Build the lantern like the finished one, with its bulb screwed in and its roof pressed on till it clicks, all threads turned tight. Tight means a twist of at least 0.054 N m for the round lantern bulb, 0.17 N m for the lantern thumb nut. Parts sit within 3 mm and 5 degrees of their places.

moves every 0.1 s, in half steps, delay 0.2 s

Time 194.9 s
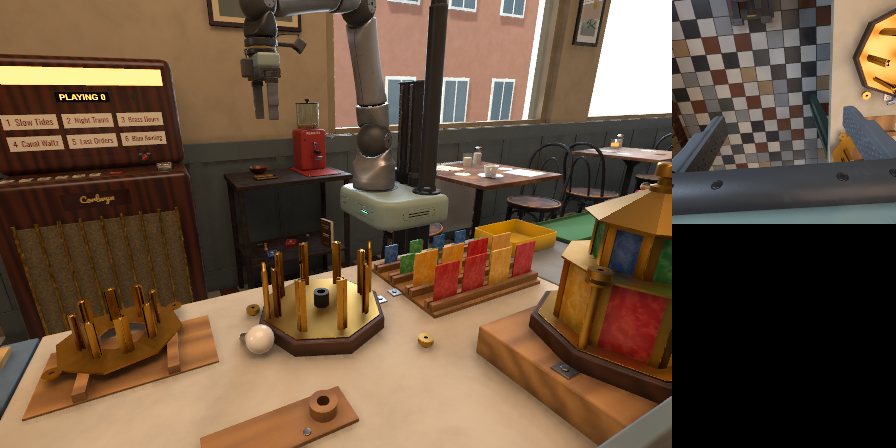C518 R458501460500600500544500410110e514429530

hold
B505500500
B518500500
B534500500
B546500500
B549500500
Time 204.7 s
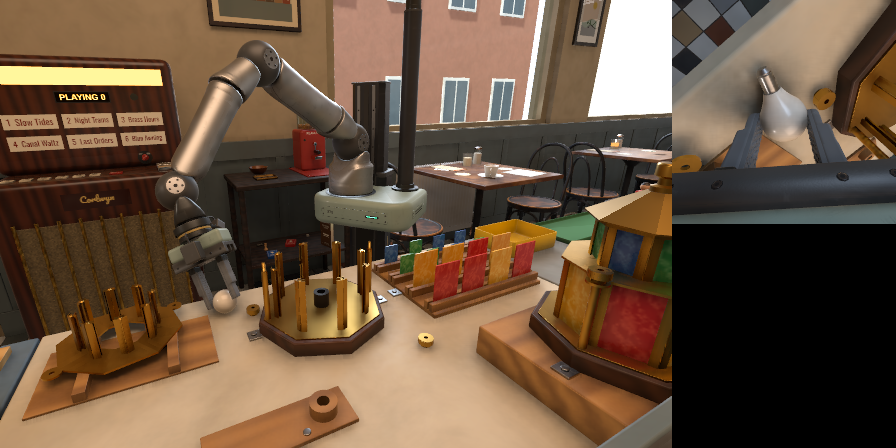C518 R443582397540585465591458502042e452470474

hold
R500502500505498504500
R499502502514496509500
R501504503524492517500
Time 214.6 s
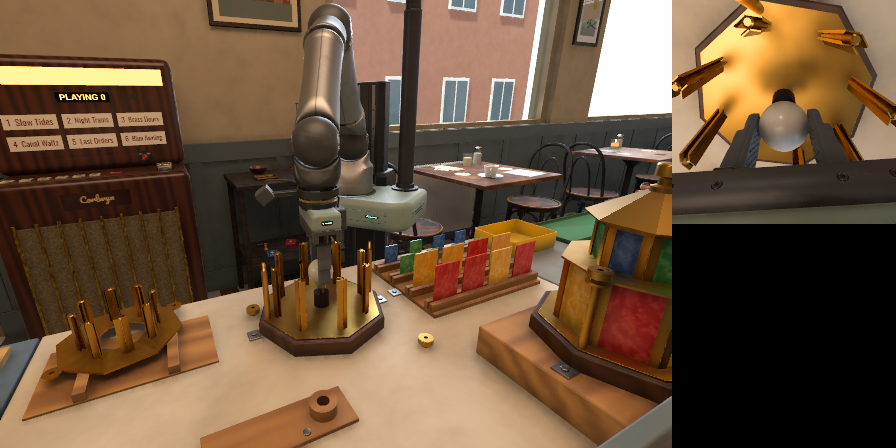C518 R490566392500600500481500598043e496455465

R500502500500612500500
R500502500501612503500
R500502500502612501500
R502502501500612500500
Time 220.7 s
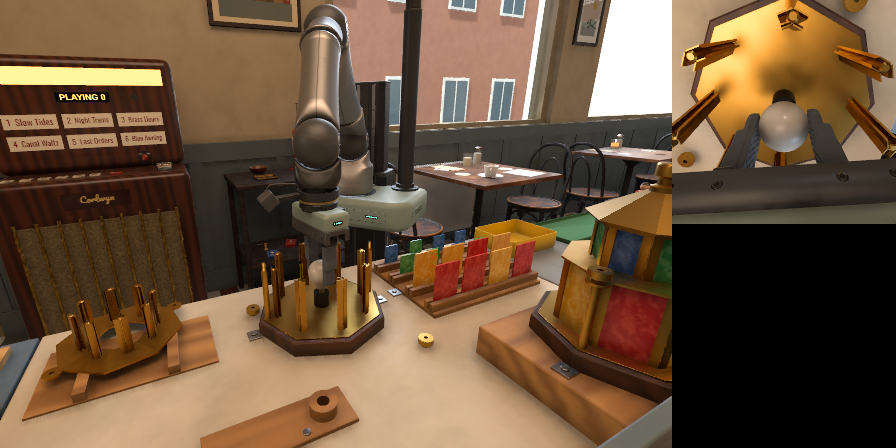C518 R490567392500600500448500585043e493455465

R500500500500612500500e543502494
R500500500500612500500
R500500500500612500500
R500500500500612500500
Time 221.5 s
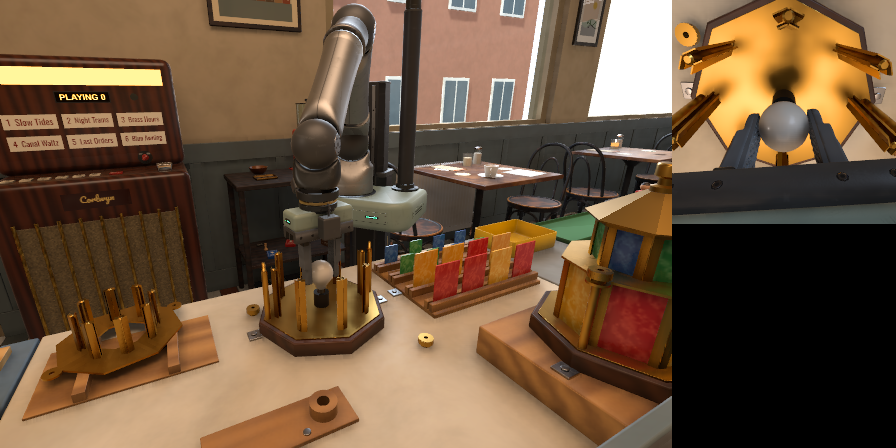C518 R490567392500600500589500545043e508456463

R502500501500614500500
R502500501500614500500
R502500501502612501500
R502500501500610500500
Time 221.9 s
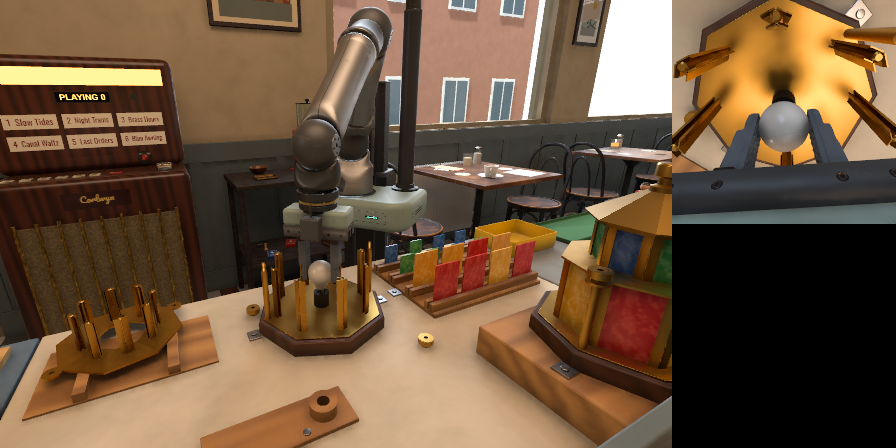C518 R490567392500600500592500461043e517458462

R502500501500612500500e541518493
R502500501500614500500
R503500499500612500500
R503500499500612500500
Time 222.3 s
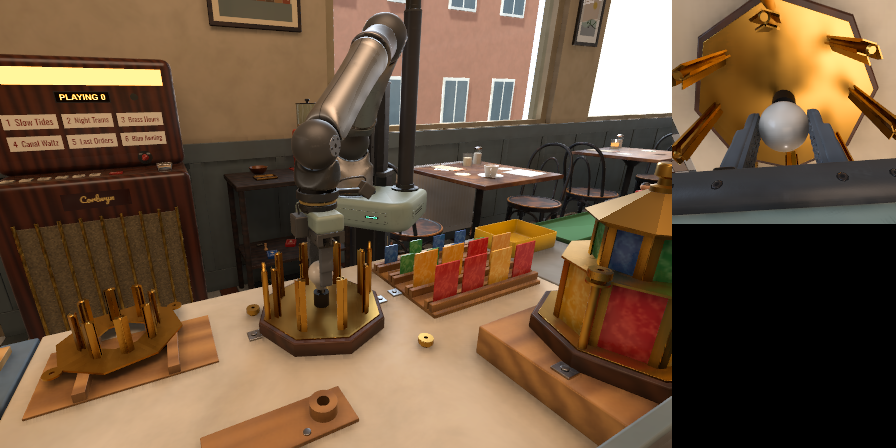C518 R490567392500600500530500405043e525461460

R503500499500612500500
R503500499500598500500e534524493
R503500499500578500500
R503500499500550500500
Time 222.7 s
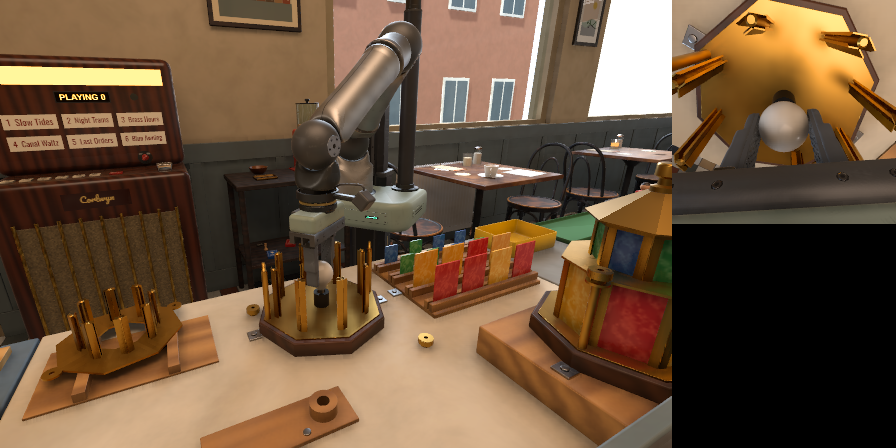C518 R490567392500600500447500415043e532466459

hold
hold
R500500500500500500500
hold
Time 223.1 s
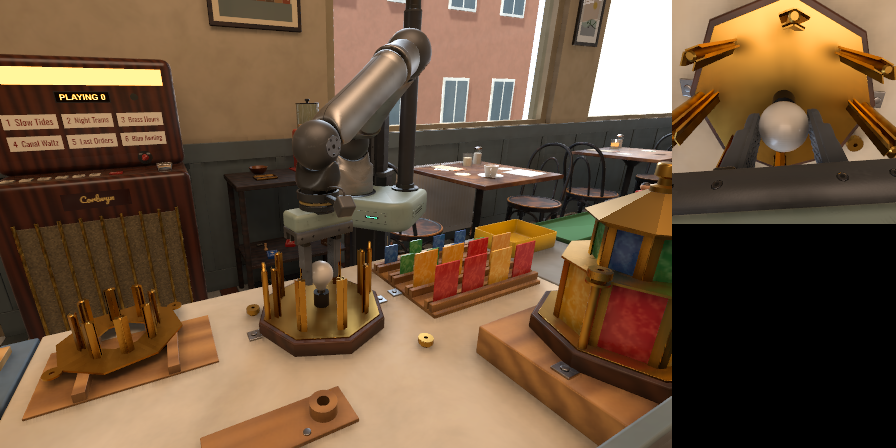C518 R490567392500600500418500443043e536469458

hold
hold
hold
R500500500500500500511
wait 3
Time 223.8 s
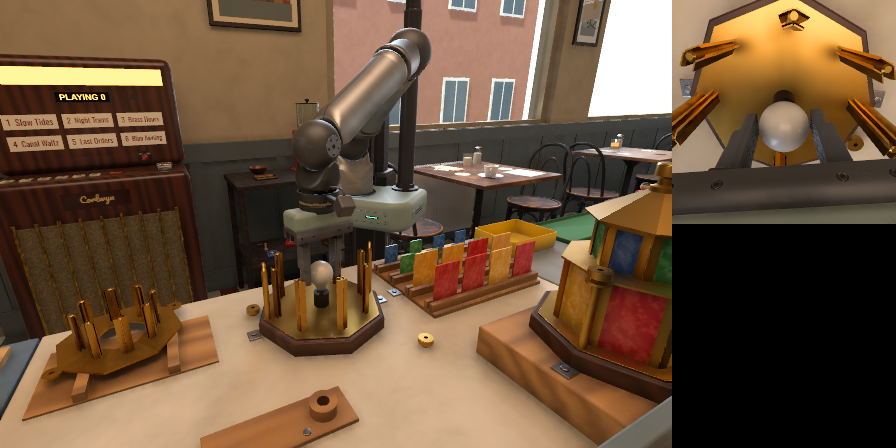C518 R490567392500600500418500443054e536469458

R500500500500486500500
R500500500500462500500
R500500500500434500500
R500500500500408500500
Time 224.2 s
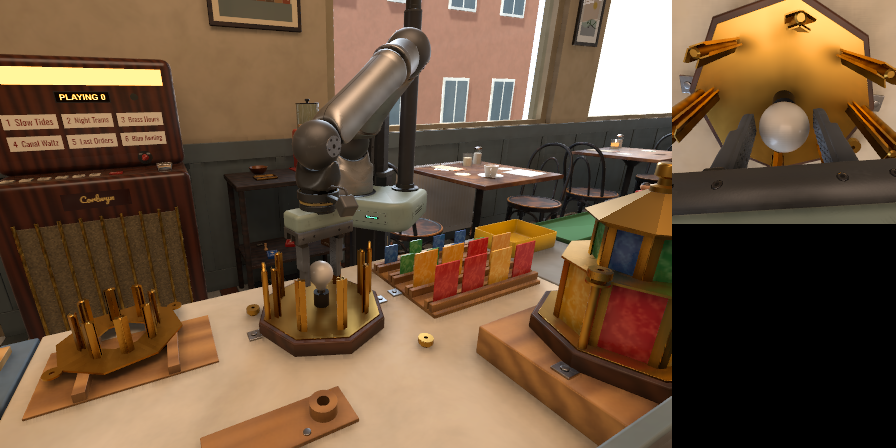C518 R490567392500600500423500436054e536468458

R500500500500394500500
R500500500500388500500e469482504
R500500500500388500500
R500498500500388500500
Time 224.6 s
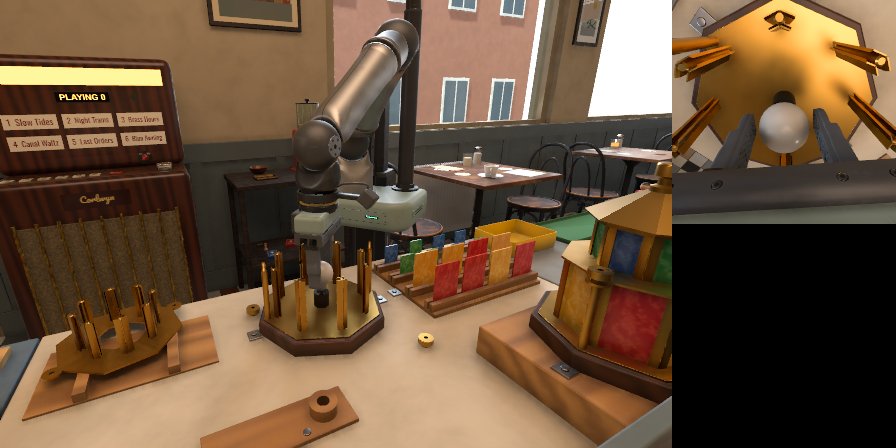C518 R490568392500600500483500401054e530464460

R497498501500388500500
R500500500500388500500
R502502501502388501500
R500500500500386500500e469492504
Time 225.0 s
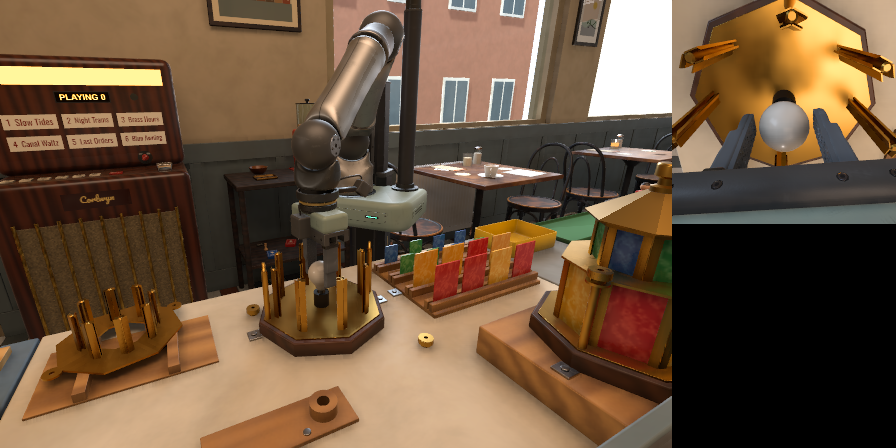C518 R490567392500600500564500423054e522460461

R498500499500388500500
R500500500500388500500
R500498500500388500500
R500500500500388500500
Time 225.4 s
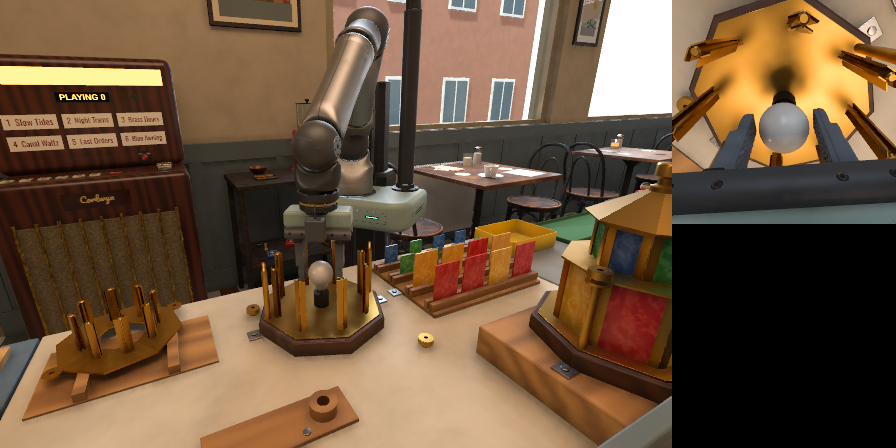C518 R490568392500600500600500499054e514458462

R500500500500388500500
R500500500500388500500
R500500500500388500500e469498504
R500500500500388500500
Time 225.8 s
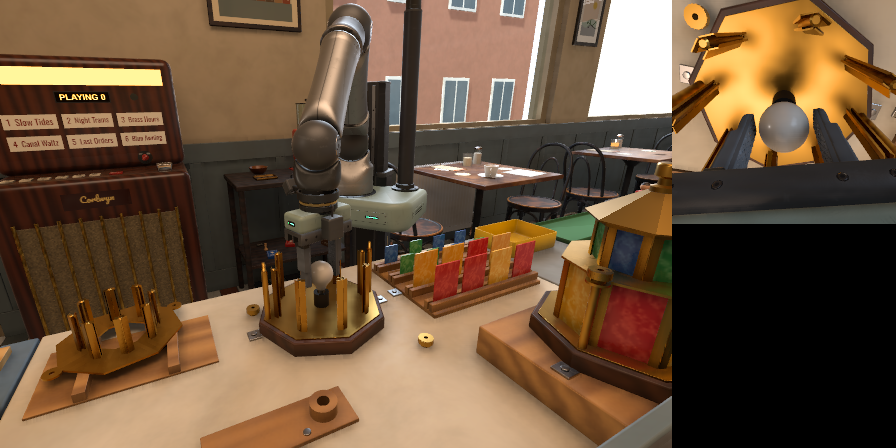C518 R490567392500600500565500576054e505456463

R500500500500388500500
R499500502500388500500
R500500500500396500500
R500500500500418500500
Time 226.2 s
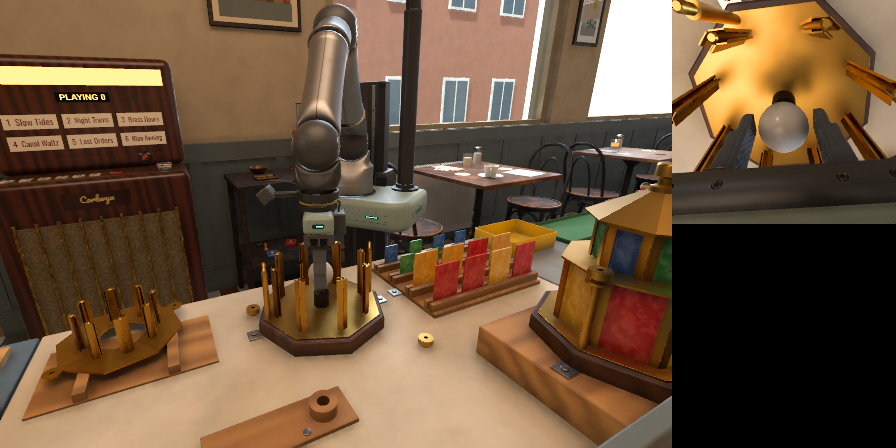C518 R490567392500600500485500599054e498455464

R500500500501446498500
R500500500501476498500
R500500500500494500500
hold
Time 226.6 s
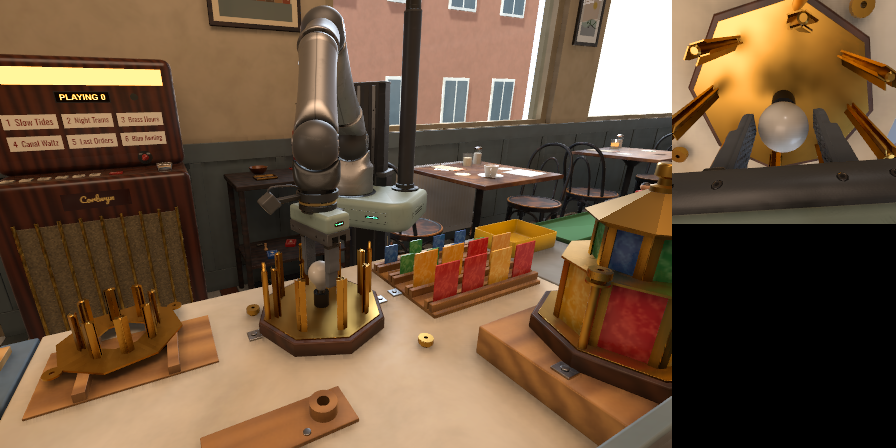C518 R490567392500600500436500577054e491456465

hold
R500500500500500500486
hold
hold
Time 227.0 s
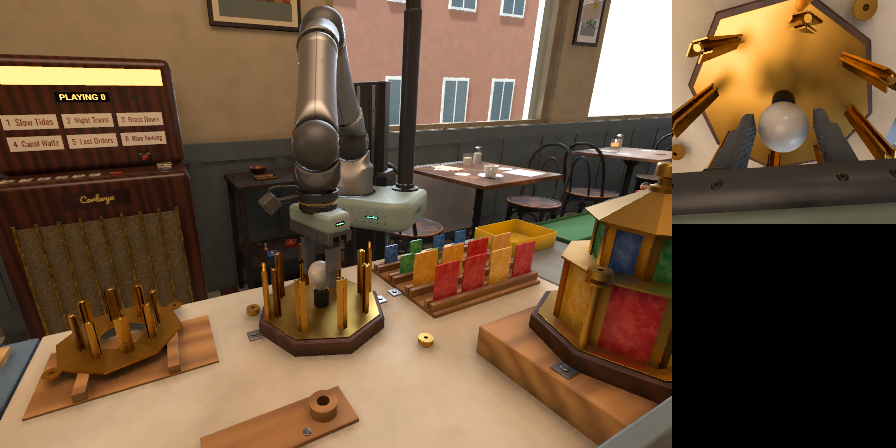C518 R490567392500600500435500576054e491456465

hold
R500500500500514500500
R500500500500538500500e520498497
R500500500500564500500
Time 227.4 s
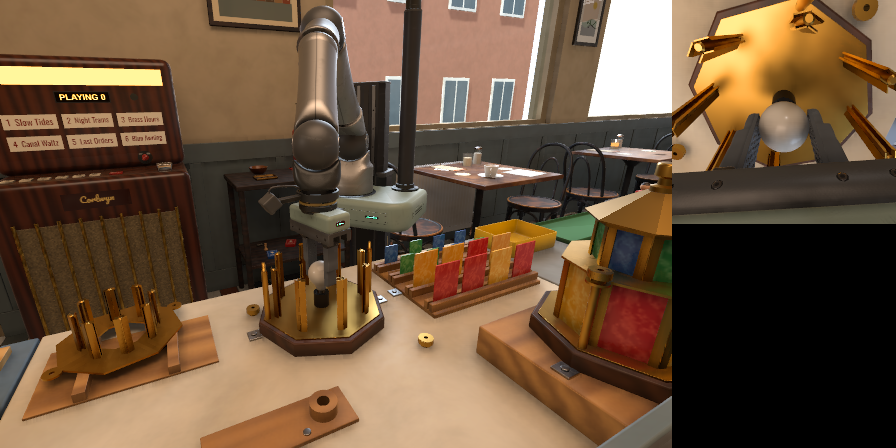C518 R490567392500600500436500577043e491456465

R500500500500590500500
R502500501500606500500
R502500501502612501500
R502500501502614501500
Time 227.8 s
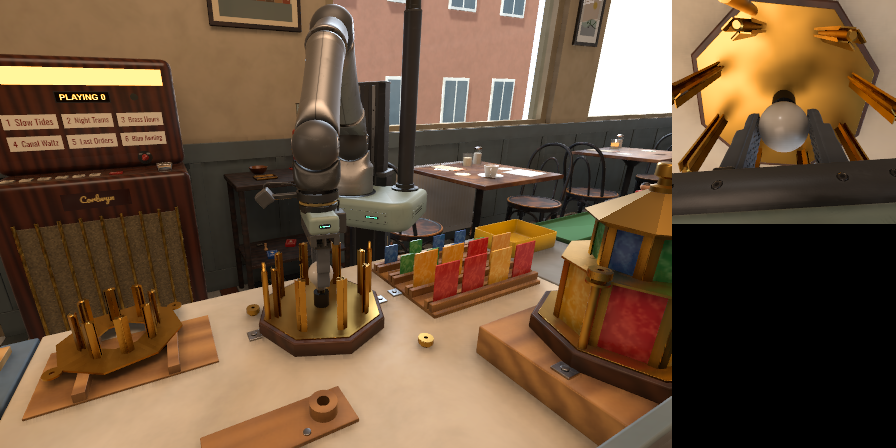C518 R490567392500600500487500599043e496456465

R502500501500614500500
R502500501500612500500e543504494
R502500501502612501500
R502500501502612501500
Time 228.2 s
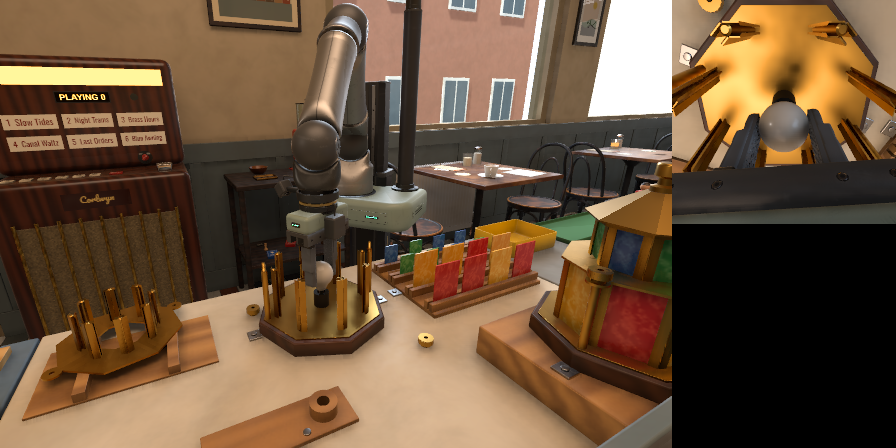C518 R490568392500600499568500574043e503456464

R502500501500612500500
R502500501500612500500
R502500501500612500500e541512493
R502500501500612500500
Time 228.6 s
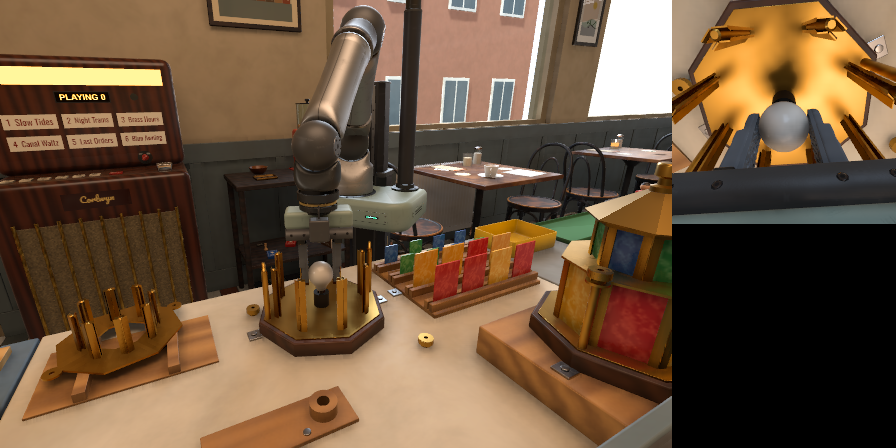C518 R490568392500600500600500497043e512457462

R502500501500612500500
R502500501500612500500
R502500501500612500500
R502500501500612500500e541520491
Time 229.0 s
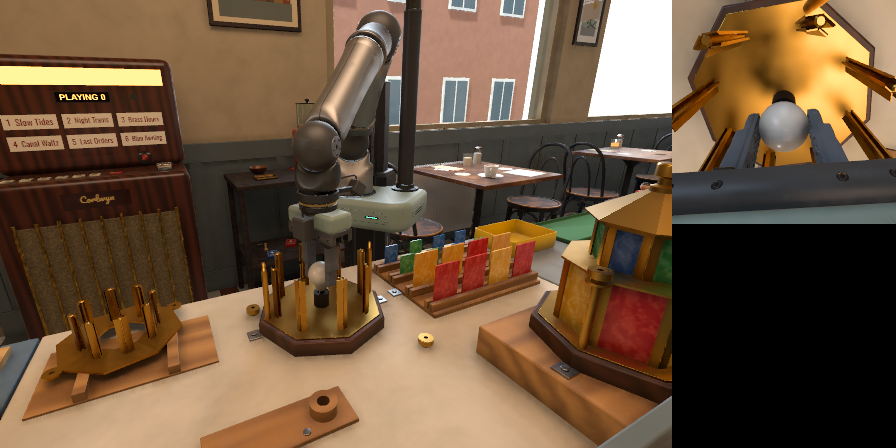C518 R490568392500600500562500422043e520460461

R502500501500612500500
R503500499500612500500
R503500499500612500500
R503500499500604500500
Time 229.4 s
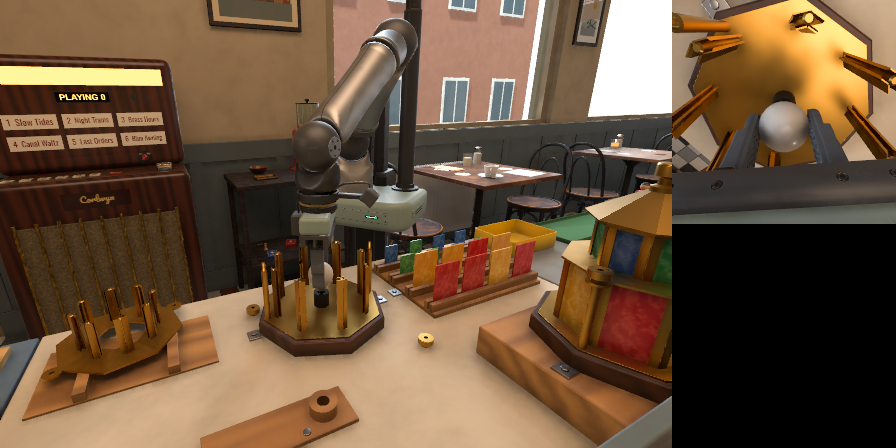C518 R490568392500600500481500402043e529464460

R503500499500582500500e527520495
R503500499500554500500
R503500499500526500500
hold
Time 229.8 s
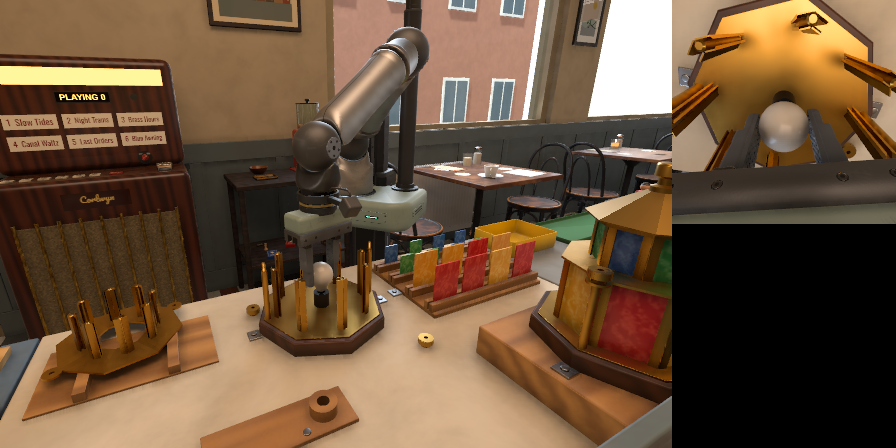C518 R490568392500600500422500437043e535468458

hold
R500500500500500500500
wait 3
R500500500500500500511
hold
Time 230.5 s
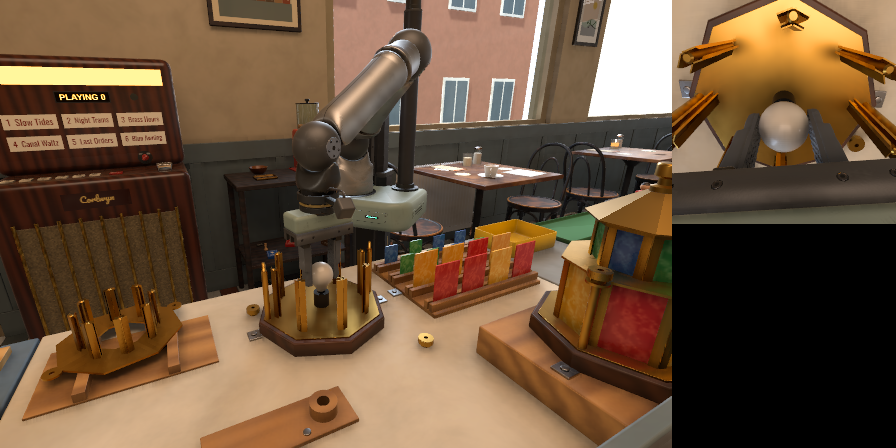C518 R490568392500600500418500443043e536469458

R500500500500498500500
R500500500500478500500
R502500501500454500500
R500500500500426500500
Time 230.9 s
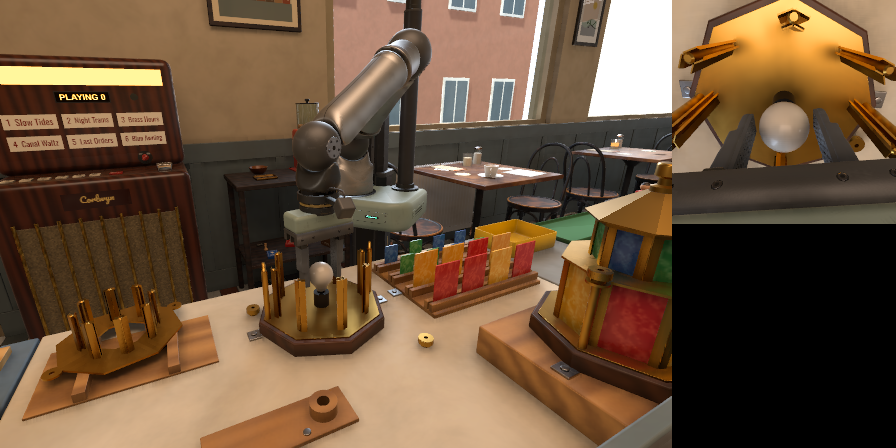C518 R490568392500600500418500443054e536469458

R500500500500402500500
R499500502500390500500e468480506
R499500502500388500500
R498500499500388500500
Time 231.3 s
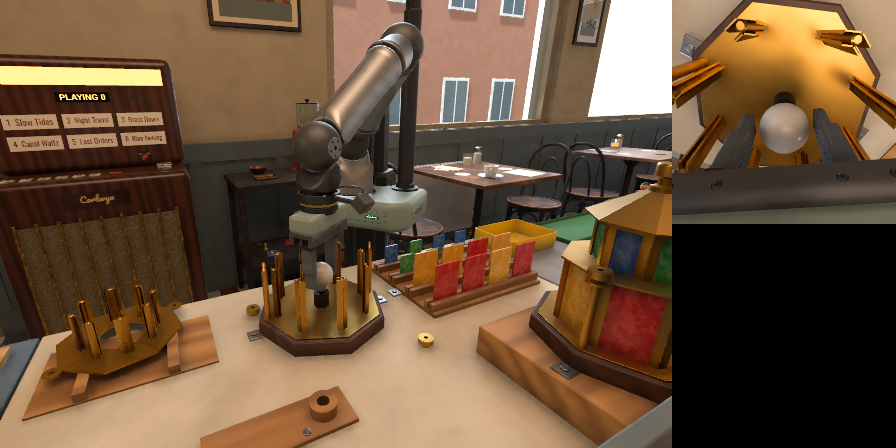C518 R490568392500600500459500409054e531465459

R498498499500388500500
R500500500500388500500
R500500500500386500500e467488503
R500500500500388500500
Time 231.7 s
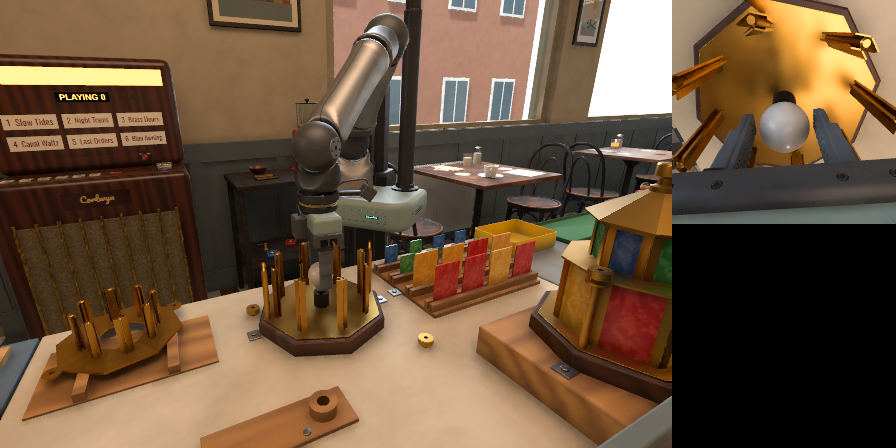C518 R490568392500600500542500409054e523461461

R502500501500388500500
R499500502502388501500
R500500500500388500500
R501500498500388500500
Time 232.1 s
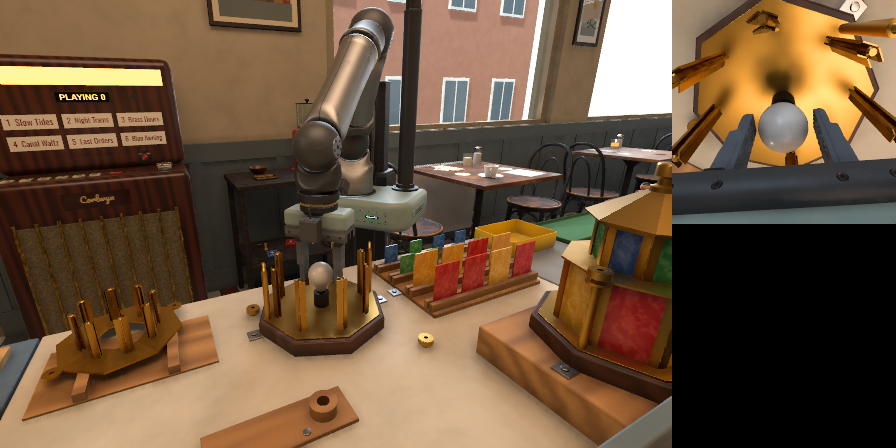C518 R490568392500600500597500474054e515458462

R500500500500388500500e467496503
R500500500500388500500
R499500502500388500500
R497500501500388500500
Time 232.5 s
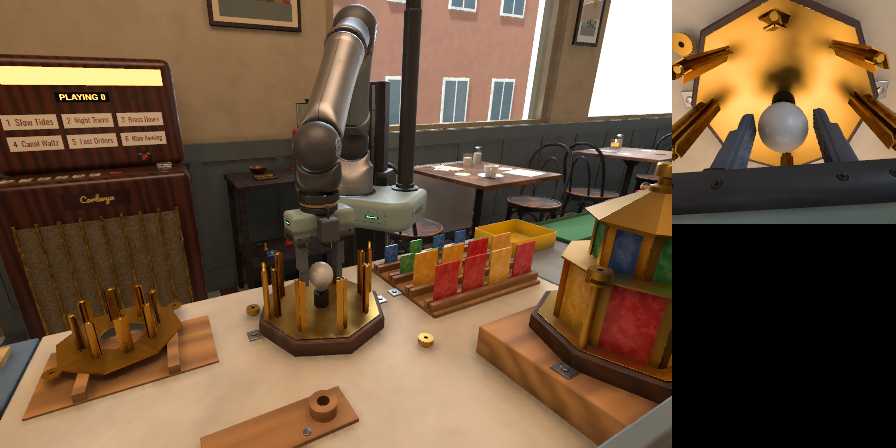C518 R490568392500600500583500556054e507456463

R500500500500388500500
R500500500500388500500e467500503
R500500500500388500500
R500500500500402500500
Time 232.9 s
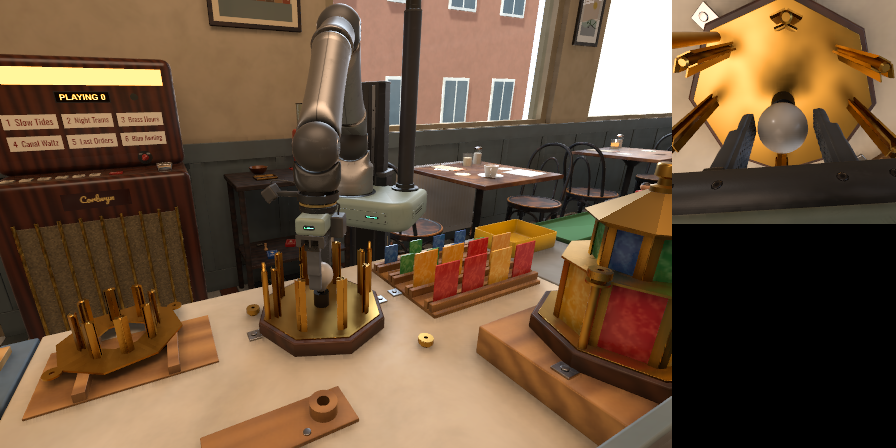C518 R490568392500600500511500599054e498456464

R500500500500424500500
R500500500500454500500
R500500500
hold
